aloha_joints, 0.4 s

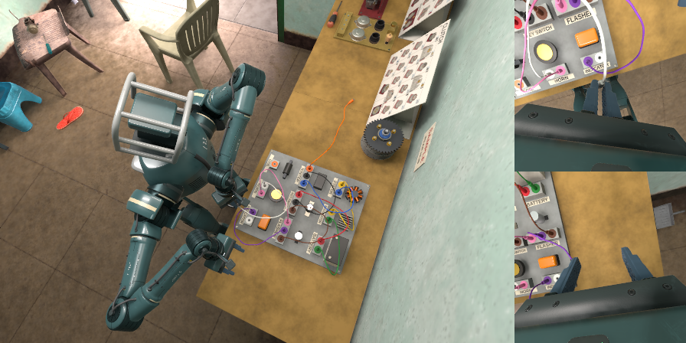R joints 114 72 -89 139 89 -91 67, 365 -255 172, 42 -2 -91, -1 -100 1, 70. L joints 142 3 -106 113 129 -60 64, 286 -70 179, 15 -9 -99, -52 -86 0, 9. Torso joints 331. Base. Camera 555 -267 1231, -22 30 -93, 91 39 -9
[2.487, 0.050, -1.854, 1.969, 2.252, -1.047, 1.111, 0.08, 1.983, 1.265, -1.552, 2.426, 1.560, -1.589, 1.167, 0.64, 0.331, 0.000, 0.000, 0.000]

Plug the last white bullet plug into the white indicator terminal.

[2.630, -0.229, -2.025, 2.146, 1.791, -0.639, 1.825, 0.00, 1.984, 1.264, -1.551, 2.424, 1.561, -1.589, 1.167, 0.64, 0.331, 0.000, 0.000, 0.000]
